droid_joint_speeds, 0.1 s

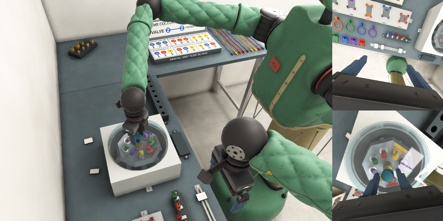R joints 98 26 -105 100 -85 78 -63, 764 11 164, 0 0 -100, -70 -71 0, 46. L joints 109 71 -94 123 103 -98 53, 608 377 350, 0 0 -100, 0 -100 0, 110. Torso joints 686. Base. Camera 853 607 947, -23 -65 -73, -95 31 2

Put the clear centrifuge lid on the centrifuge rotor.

[0.06, 0.00, 0.05, 0.01, 0.07, 0.06, -0.01, 0.58, 0.00, 0.00, 0.00, 0.00, 0.00, 0.00, 0.00, 0.00, -0.001, 0.000, 0.000, 0.00]
